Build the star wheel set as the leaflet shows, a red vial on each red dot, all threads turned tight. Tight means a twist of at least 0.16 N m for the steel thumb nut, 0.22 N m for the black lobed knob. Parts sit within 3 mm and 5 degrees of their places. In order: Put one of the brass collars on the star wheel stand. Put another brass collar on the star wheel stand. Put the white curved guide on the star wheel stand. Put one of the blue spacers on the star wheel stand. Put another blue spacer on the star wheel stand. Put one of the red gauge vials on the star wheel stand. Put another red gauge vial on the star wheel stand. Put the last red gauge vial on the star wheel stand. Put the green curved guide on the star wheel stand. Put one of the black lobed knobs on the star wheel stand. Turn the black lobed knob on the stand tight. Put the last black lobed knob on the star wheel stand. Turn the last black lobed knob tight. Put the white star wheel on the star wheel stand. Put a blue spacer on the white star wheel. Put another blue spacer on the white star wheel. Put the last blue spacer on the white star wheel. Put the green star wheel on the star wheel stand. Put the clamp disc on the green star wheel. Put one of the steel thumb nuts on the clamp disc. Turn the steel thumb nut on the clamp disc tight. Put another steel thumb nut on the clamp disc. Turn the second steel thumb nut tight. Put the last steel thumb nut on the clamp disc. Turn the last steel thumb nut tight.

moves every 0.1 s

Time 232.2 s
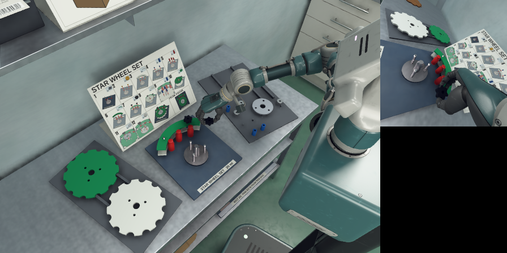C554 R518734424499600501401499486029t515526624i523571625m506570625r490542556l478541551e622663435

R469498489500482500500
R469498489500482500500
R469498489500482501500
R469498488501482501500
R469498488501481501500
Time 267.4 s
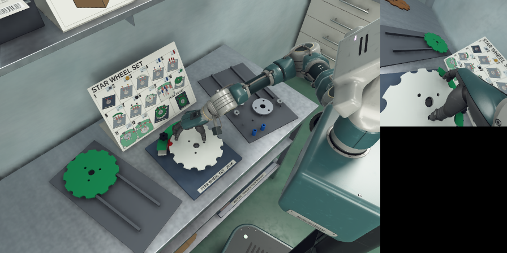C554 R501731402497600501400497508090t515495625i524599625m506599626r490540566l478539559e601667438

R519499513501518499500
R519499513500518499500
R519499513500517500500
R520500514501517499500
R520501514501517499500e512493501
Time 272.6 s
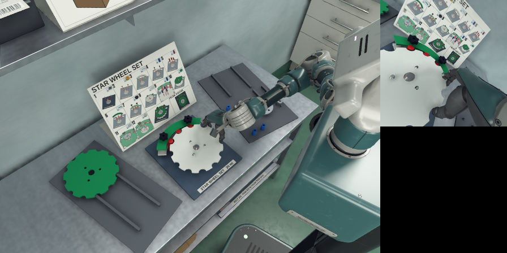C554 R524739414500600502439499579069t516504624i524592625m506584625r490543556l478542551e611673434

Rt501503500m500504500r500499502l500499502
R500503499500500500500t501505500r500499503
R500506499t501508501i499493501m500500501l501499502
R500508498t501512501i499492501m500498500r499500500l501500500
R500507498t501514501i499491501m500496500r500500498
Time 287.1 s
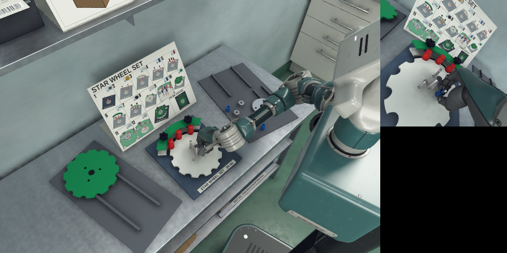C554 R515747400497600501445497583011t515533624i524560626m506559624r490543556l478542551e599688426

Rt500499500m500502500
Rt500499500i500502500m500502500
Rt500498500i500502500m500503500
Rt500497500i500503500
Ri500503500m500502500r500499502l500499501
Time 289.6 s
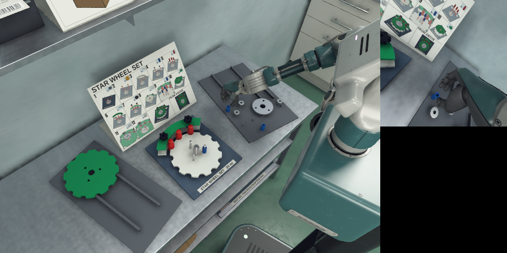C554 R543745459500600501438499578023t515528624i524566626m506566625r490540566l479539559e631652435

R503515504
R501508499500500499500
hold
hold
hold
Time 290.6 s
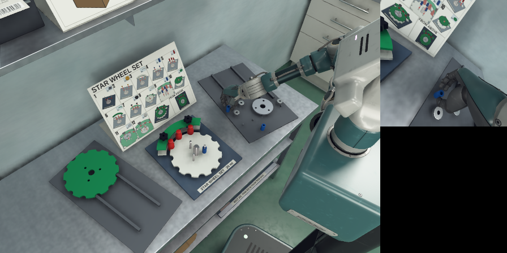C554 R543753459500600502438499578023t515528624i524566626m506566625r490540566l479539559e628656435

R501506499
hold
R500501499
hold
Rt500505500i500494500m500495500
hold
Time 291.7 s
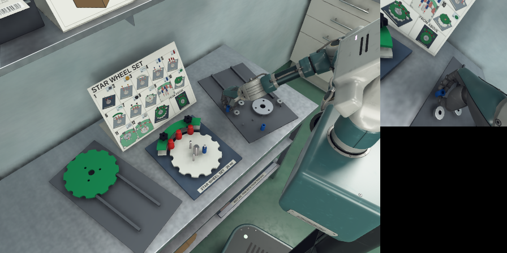C554 R543754460500600502438498578012t515532624i524559625m506560625r490540566l479539559e628657435

Rt501508498l501500497
Ri499496499r500500497
Rt501506499r500500497l501501498
Rl500500498
Rm500497499r500500497l500500498
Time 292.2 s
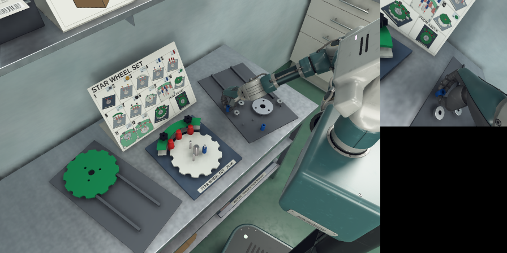C554 R543754460500600502438498578010t514534624i524559625m506560624r490540561l479540555e628657435

Rt502507498l500500498
R500494498t502508497i499494498r500501497l500501498
R500487498m500497499l500501498
R497476495500497500500t501508498r500501498l500501498
R491467487499492500500m500496499r500501498
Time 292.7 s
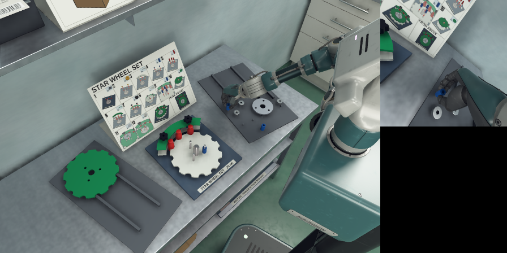C554 R543749459500600502437499577010t515534623i524559625m506559625r490541558l478541552e629654435

R484465478499487500500l500501499
R478471470500483500500t502509498r499501499
R474479466500481501500r499502499
R473485465499481501500t502510497
R473490465499481500500
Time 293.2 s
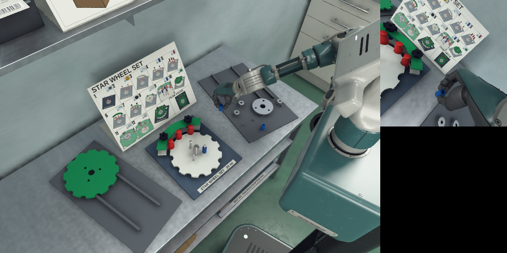C554 R531735444499600501417499555010t514534624i524558625m506559625r490543556l478542551e629651436

R472492464499481500500
R473493463499481501500
R473494463499481501500e481509504
R473496464499481500500e478509505
R472497465499481500500
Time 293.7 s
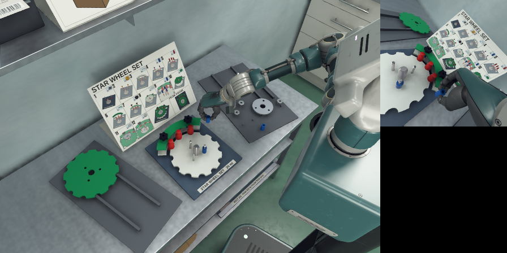C554 R517732426499600500403499523009t515534624i524558625m506559625r490543556l478542551e619657438

R473498464499482500500
R473498463499482500500
R474498465499482501500
R477499469499484501500
R484501477500488500500
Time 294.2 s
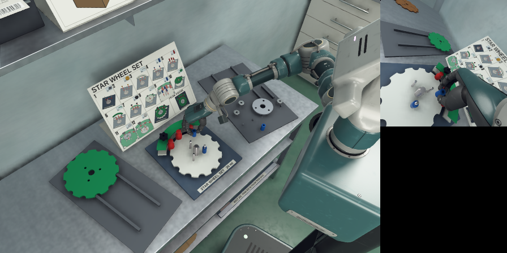C554 R503731408499600498400499491009t515534624i524558625m506559625r490543556l478542551e604664438

R491504486500493500500
R497504494
hold
hold
R500500499
hold
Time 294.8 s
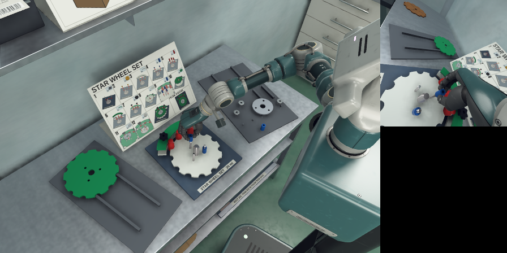C554 R500733405499600498401499485009t515534624i524558625m506559625r490543556l478542551e601666438

R500501498
R501503498502500502500
R501504498
R501503498502500501500
hold
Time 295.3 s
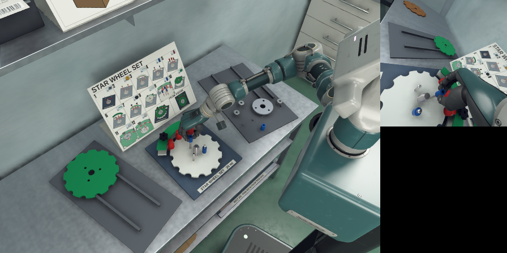C554 R500734404498600500401498485009t515534624i524558625m506559625r490543556l478542551e602667438

R500502499
R500503499
R501505499
R501506498
R501507498
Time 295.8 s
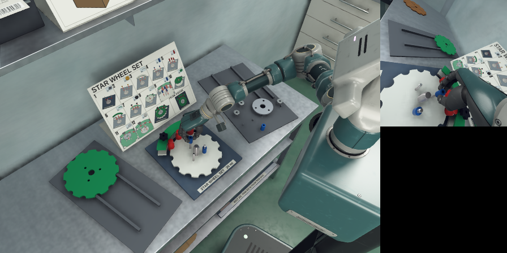C554 R500736404498600500401498485009t515534624i524558625m506559625r490543556l478542551e601668437

R500506499
R500503499
hold
hold
hold
hold
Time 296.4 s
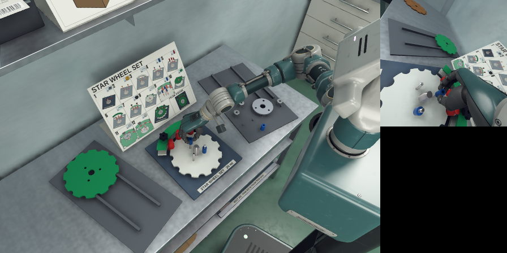C554 R500738404498600500401498485009t515534624i524558625m506559625r490543556l478542551e601669437

R500506499t503510497
R500512499e497502499
R500517498
R500518499
R501516499
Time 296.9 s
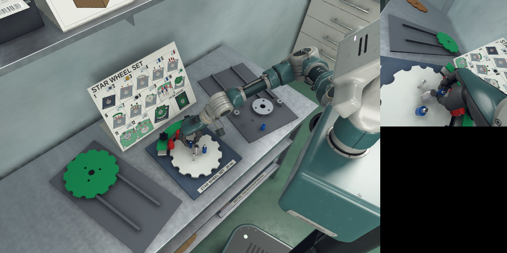C554 R500745404498600500401498485009t515534624i524559625m506559625r490543556l478542551e600671436

R501510499
R500504498
hold
hold
R501500499
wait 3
R501501499
hold
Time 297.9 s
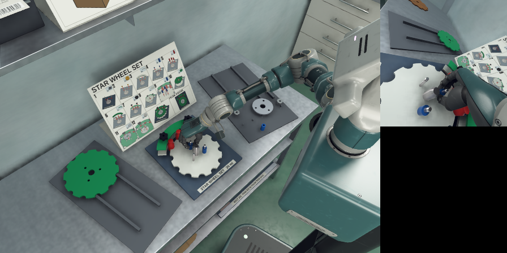C554 R500747404497600500401497485009t515535624i524559625m506559625r490543556l478542551e600672435

R501500499
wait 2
Rt501505498i499497499m500498499
Rt500501500i500499500m500499500
Rt500499500i500501500m500501500
Rt500499500i500502500m500502500
Rt500498500i500503500m500503500
Rt500497500i500503500m500503500
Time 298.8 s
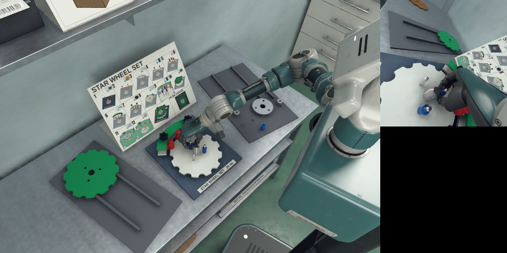C554 R501748405498600500401498485014t515532624i524561626m507561625r490543556l478542551e600672435

Rt500497500i500503500m500503500
Ri500503500m500503500r500499502l500499501
Rr500498506l501498505
Rt500499500i499501500r500498504l500499504
R500495499r501497504l501498504
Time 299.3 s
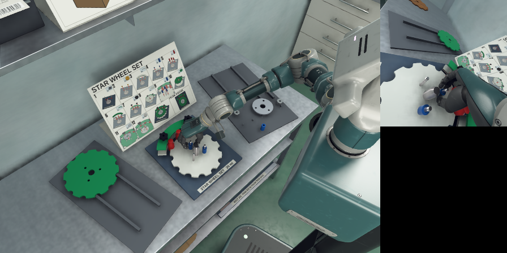C554 R501748405498600500401498485020t515530624i524565626m507565625r490541560l478540554e600672435

R501487499r501498504l501498503
R501475499500499500500t500498500i500501500m500501500l501499503
R502463499r500500502
R511463503500496500500r499500502l500500501
R527476508500490500500r499501501l500500501
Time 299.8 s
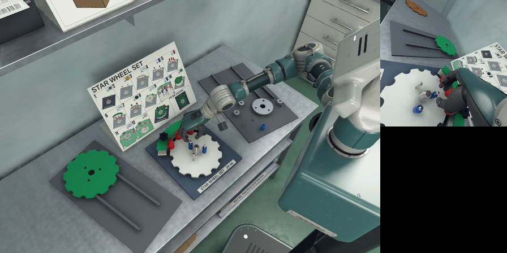C554 R502734405497600500402498482024t515527624i524566626m507566625r490539565l479539558e603665438

R541489513500484500500r500501501
R547496516500482500500r500501501
R549499517501481500500
R551501517501481499500
R551500517500480499500
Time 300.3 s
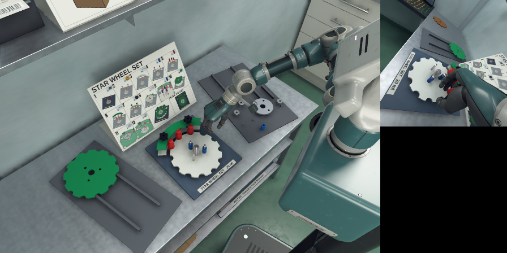C554 R526732414498600501412498452024t515527624i524566626m507566625r490540566l479539559e623651438

R552500518500480499500
R551500518500481500500
R550501517500481500500
R550503517500480500500
R550505517501480500500
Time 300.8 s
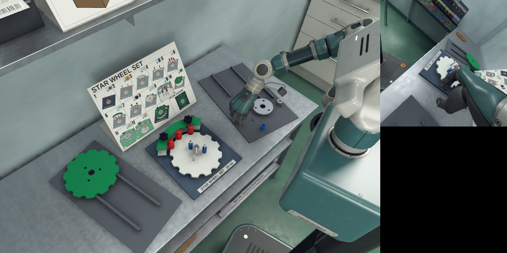C554 R553733424498600500434498425024t515527624i524566626m507566625r490540566l479539559e636640434

R550509517501480500500
R550513517501481499500
R544519515500483499500
R533526511500486500500
R520527506501490500500
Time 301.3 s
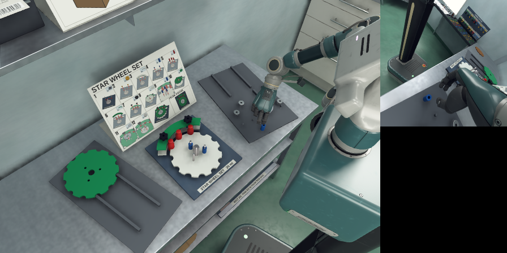C554 R577742433497600500460499408024t515527624i524566626m507566625r490540566l479539559e639638432

R510521502501495500500
R503512499
R501505499
hold
hold
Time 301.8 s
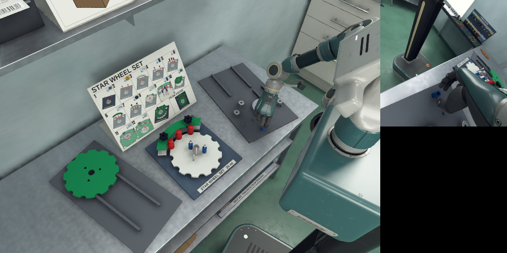C554 R579748434497600500464499407024t515527624i524566626m507566625r490540566l479539559e637641433

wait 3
R499499498
hold
R499499499
hold
hold
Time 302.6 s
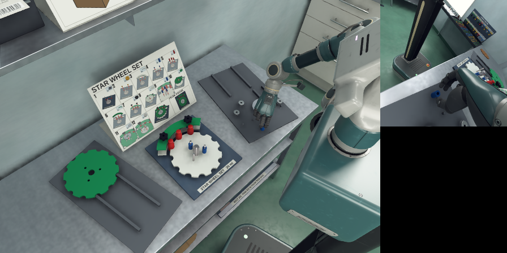C554 R579748434497600500464499407024t515527624i524566626m507566625r490540566l479539559e637641433

R501503498
R501507497
R501511498
R500512499500500499500
R500510499
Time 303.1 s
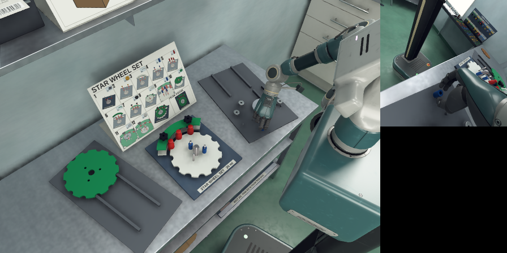C554 R579752434498600500464499407024t515527624i524566626m507566625r490540566l479539559e635644434

R500507498
hold
hold
Rt500502500i500497500m500498500
Rt500504500i500494500m500495500
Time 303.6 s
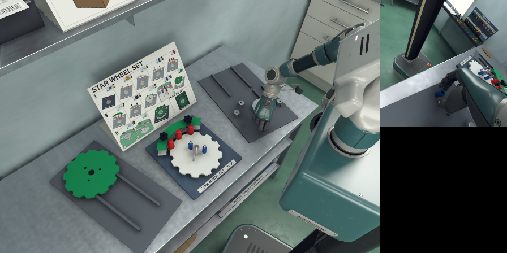C554 R579754434498600500464499407023t515528624i524566626m507566625r490540566l479539559e635645434

hold
Rt500503500i500494500m500495500
Rt500503500m500496500
Rt500503500
Rt501502499i500498499m500500499
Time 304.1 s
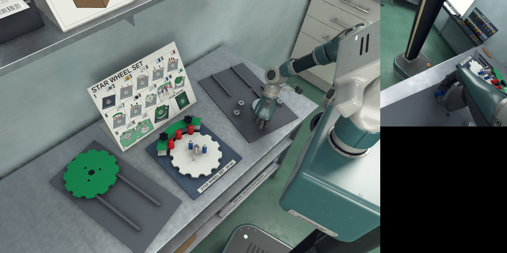C554 R579754434498600500464500407012t515532624i524559626m507559625r490540566l479539559e635645434

Rt501506498i499496498m500498499r500500498l500501499
Rt501509497i499495498m499497498r500500497l501500497
Ri499495498r500500497l501501497
Ri499494498m500497499r500500497
Rt501508498r500500497l501501498
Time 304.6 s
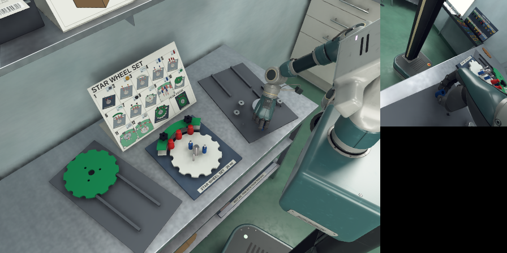C554 R579754434498600500464500407010t515533623i524558625m506558624r490540562l479540556e635645434

Rr500500497l500500498
R500498499r500500497l500500498
R500492499r500501497l500500498
R499483498l500501498
R493472495500503500500r500501498l500501498
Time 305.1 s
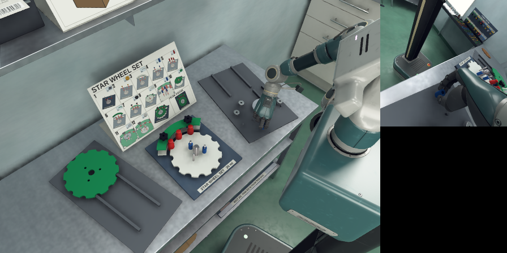C554 R579751434498600500464500407010t515533623i524558625m506558625r490541558l479540553e636643434

R485464490500506500500
R475465484500508500500
R466472479499510500500r499501499l500501499
R459479476499512500500
R457484475499513500500
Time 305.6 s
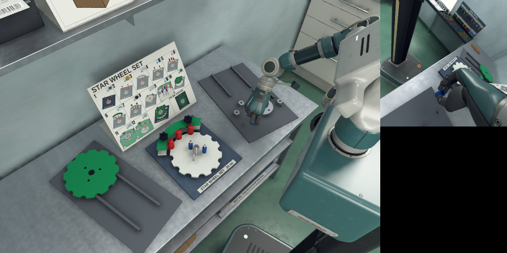C554 R565735426499600500450499413010t515533623i524558625m506558625r490542556l478542551e638638433

R457488474499513501500
R456490474500513501500
R456492473500513500500
R456494473499513500500e478514509
R456495473499513500500m500496498r500501499
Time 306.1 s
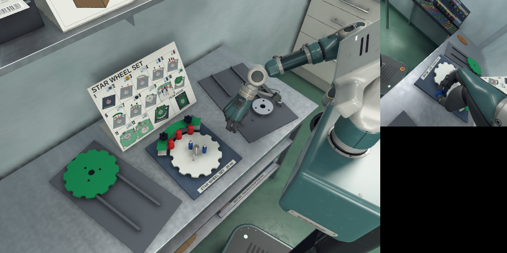C554 R542730412499600499432498427010t515533623i524558625m506558625r490542556l478542551e630646436

R455495473500513501500
R456497472499514501500
R456498473499514500500
R456499473500514500500
R457499473500513501500
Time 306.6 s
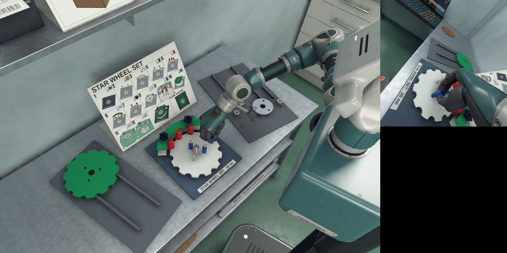C554 R518729399498600499416498446009t515533624i524558625m507558624r490543556l478542551e612656440

R461501475500512501500
R468505479500511500500
R479509487500507500500
R490510494500503501500t500507498i499496499m499497499
R498507497500501501500t500505499m499498499
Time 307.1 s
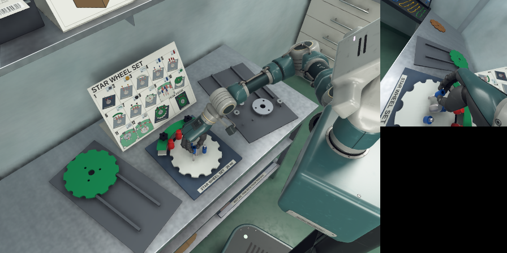C554 R503732390497600499409497459010t515533624i524558625m506558624r490543556l478542551e599666438

hold
hold
R500499499r500500501
hold
R500502499499500498500
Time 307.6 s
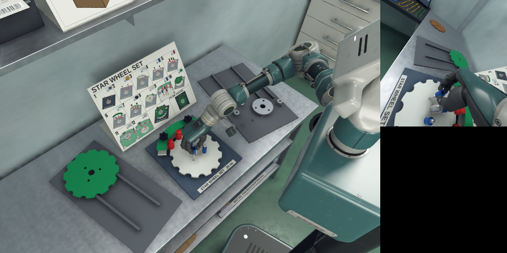C554 R503732390497600499409497459010t515533624i524558625m506558624r490543556l478542551e599666438

R500504499499500496500
R500503499499500497500
R500501499
R501502499
R501503499
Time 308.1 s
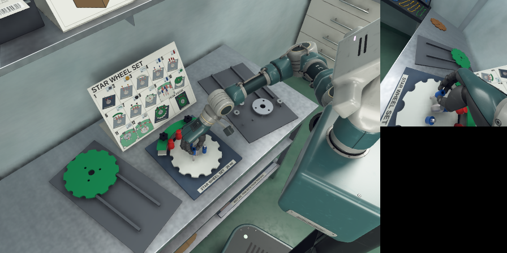C554 R503734390501600497409499459010t515533624i524558625m506558624r490543557l478542551e597666438

R500504498
R500505498
R500507498
R500507499
R500504499
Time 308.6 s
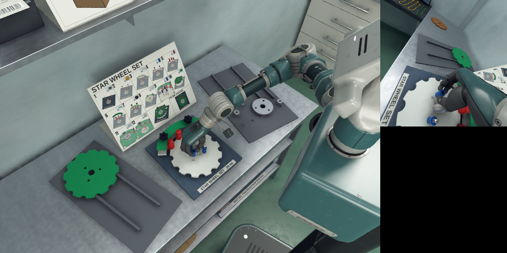C554 R503737390501600497409499459010t515533624i524558625m506558624r490543557l478542551e597668437

hold
hold
R501506498
R501513499
R500518499
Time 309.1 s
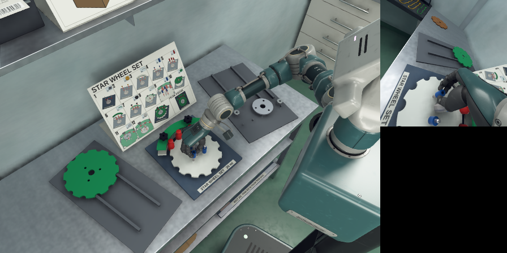C554 R503740390501600497409499459010t515533624i524558625m506558624r490543557l478542551e597669437

R500519499
R500516498
R501511498t500507498i499495499
hold
R501501499
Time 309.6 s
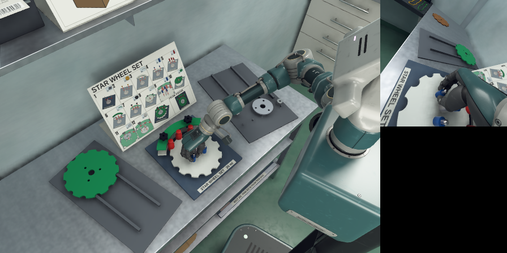C554 R503747390500600497409499459009t514533624i524557626m506558624r490543557l478542551e596672435

Rt500508498m501497499r500500499
hold
R500500499t500506499i499496499
Rt500502500i500499500m499499500r500500501
Rt500499500i500501500m499500500
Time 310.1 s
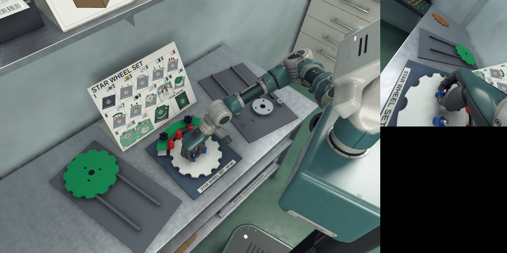C554 R503747390501600497409499459010t514533624i524557626m506558624r490543556l478542551e596672435

Rm499501500
Rt500498500i500502500m500502500
Rt500498500i500503500m500503500
Rt500497500i500504500m500504500
Ri500505500r500499502l500499501
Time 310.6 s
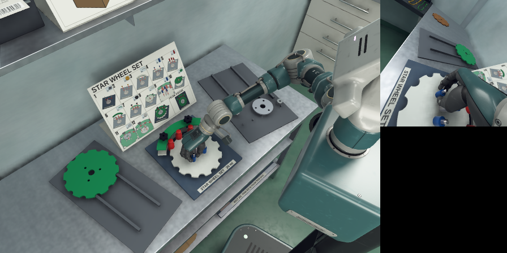C554 R503747390501600497409499459017t514530624i524561626m506561624r490543557l478542551e596672435

Rt501499500i500505500m500503501r500498503l500498504
Ri500503500r500497504l501497504
R500498499m501502500r500499506l501499505
R500490499e500493503
R500480499m500501500l500500503e501488505
